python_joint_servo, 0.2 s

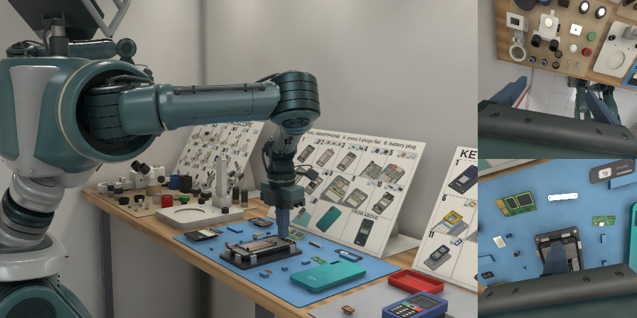R joints 98 40 -119 99 -91 63 -121, 479 -197 46, 7 0 -100, -1 -100 0, 0. L joints -6 110 19 105 113 -96 21, 365 430 295, 0 0 -100, 0 -100 0, 110. Torso joints 342. Base. Camera -278 -1026 415, 59 79 -17, 80 -60 1
right.servo_j([1.705, 0.696, -2.077, 1.719, -1.586, 1.107, -2.117])
right.gripper.move(0.000)
left.servo_j([-0.104, 1.922, 0.327, 1.834, 1.966, -1.677, 0.362])
left.gripper.move(0.110)
torso.move(0.342)
base.move(0.000, 0.000, 0.000)

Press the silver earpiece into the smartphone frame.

right.servo_j([1.700, 0.699, -2.084, 1.733, -1.614, 1.090, -2.096])
